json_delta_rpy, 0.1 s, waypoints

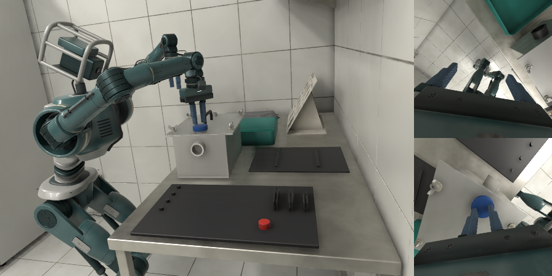R 501 -74 215, 0 0 -100, -78 -63 0, 24. L 327 330 302, 0 0 -100, 49 -87 0, 110. Base. Camera 710 -1176 464, -16 95 -27, 99 14 -10

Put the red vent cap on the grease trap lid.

{"right": {"position": {"x": 0.2, "y": -11.0, "z": 6.0}, "rotation": {"roll": -0.2, "pitch": 0.1, "yaw": 0.0}, "grip": 0.44}, "left": {"position": {"x": -0.1, "y": -0.7, "z": -0.6}, "rotation": {"roll": 0.1, "pitch": 0.3, "yaw": -0.3}}, "base": {"forward": 0.0, "left": 0.1, "turn_left": 0.0}}
